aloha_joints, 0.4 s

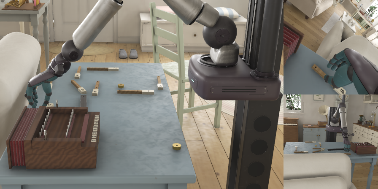R joints 1 55 -2 86 -18 -2 18, 693 -14 832, 6 -1 -100, 100 -4 6, 20, tips 15 30 125, 21 64 126, 4 65 125, -13 65 121, -27 67 109. Torso joints 694. Base. Camera 398 1419 1431, -5 -93 -36, -100 4 2
[0.024, 0.968, -0.029, 1.505, -0.312, -0.041, 0.323, 0.21, 0.015, 0.030, 0.125, 0.021, 0.064, 0.126, 0.004, 0.065, 0.125, -0.013, 0.065, 0.121, -0.027, 0.067, 0.109, 0.694, 0.000, 0.000, 0.000]

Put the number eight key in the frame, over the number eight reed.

[0.039, 1.000, -0.019, 1.500, -0.318, -0.079, 0.312, 0.21, 0.015, 0.029, 0.125, 0.021, 0.064, 0.126, 0.004, 0.065, 0.125, -0.013, 0.064, 0.121, -0.027, 0.067, 0.109, 0.694, 0.000, 0.000, 0.000]
